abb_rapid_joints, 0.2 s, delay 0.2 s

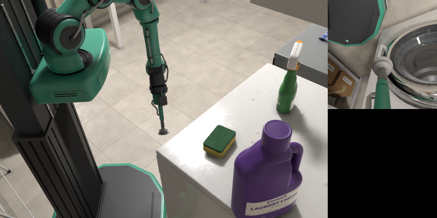R joints -46 63 39 78 -49 27 160, 294 112 636, 4 -45 -89, 91 39 -15, 40. Torso joints 750. Camera 419 -819 1648, -9 73 -68, 100 3 -9
MoveAbsJ [-46.4,62.8,39.4,77.6,-48.9,26.8,160.3], vmax, fine, tool0;
g_MoveTo 40.0;
Set_torso [750.4];

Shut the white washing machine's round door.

MoveAbsJ [-46.5,62.5,39.0,78.2,-47.7,27.0,159.3], vmax, fine, tool0;
